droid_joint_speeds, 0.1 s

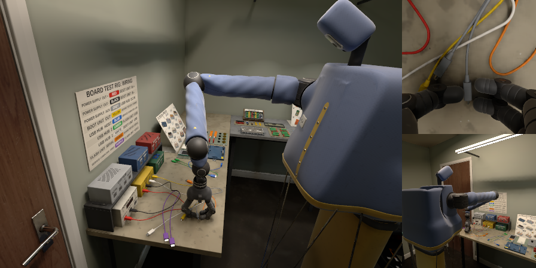R joints 92 16 -119 117 -63 -12 1, 555 12 5, 0 0 -100, -99 -12 0, 13, tips 0 -18 159, 15 17 160, -15 17 160. Torso joints 797. Base. Camera 531 771 739, 4 -92 -38, -100 -6 5

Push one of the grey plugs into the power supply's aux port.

[0.00, -0.01, 0.01, 0.11, -0.03, -0.05, 0.11, 0.92, 0.000, 0.000, 0.000, 0.000, 0.000, 0.000, 0.000, 0.000, 0.000, -0.015, 0.000, 0.000, 0.00]
